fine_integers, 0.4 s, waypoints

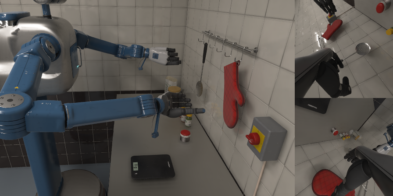R 791 -460 355, 100 4 -4, -5 92 -40, 136, tips 21 -16 175, 30 149 177, 5 149 178, -18 150 172, -40 147 146. L 821 53 451, 92 38 -14, -38 92 -1, 23, tips 24 -35 154, 24 -98 156, 9 -62 106, -14 -58 93, -30 -56 84. Camera 488 -1302 804, 9 90 -42, 100 -9 2
79063,-45966,35463,-3580,15804,-2869,13630,2134,-1564,17514,3015,14876,17658,515,14856,17830,-1809,14986,17250,-3985,14706,14584,82136,5270,45104,-3423,16800,2802,2292,2393,-3539,15439,2386,-9754,15643,871,-6168,10552,-1393,-5758,9348,-3002,-5576,8442

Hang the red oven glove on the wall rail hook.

done
